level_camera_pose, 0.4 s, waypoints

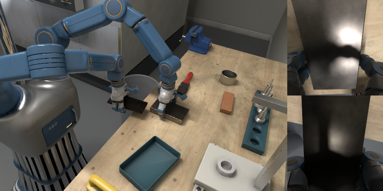R -51 684 754, 20 98 -7, -34 0 -94, 30, tips 0 -31 113, 14 25 116, -16 19 115. L 146 682 752, 5 100 -3, -49 0 -87, 84, tips 0 51 116, 15 -56 117, -15 -56 117. Camera 1613, 4 64 77, 100 -6 0
R487671438520598493466500406030t500500500i500500500m500500500 L537670438505600497451500413084t500500500i500500500m500500500

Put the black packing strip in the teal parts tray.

R482664418521598499491500400015t500511496i502486494m500492497 L537671438506600497451500413069t500479497i501518500m500516500
